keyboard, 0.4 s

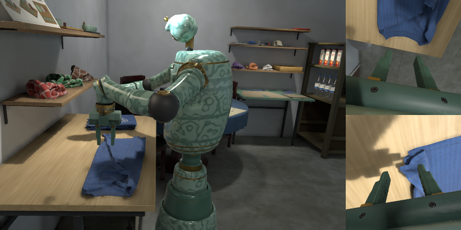R -396 497 1554, -1 100 -1, 100 1 4, 51. L -238 372 944, 0 100 1, 100 0 5, 41. Base. Camera 1397, 1 26 97, 100 -5 0

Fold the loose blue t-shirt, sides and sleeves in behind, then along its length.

R> a2 f25 s7 x9
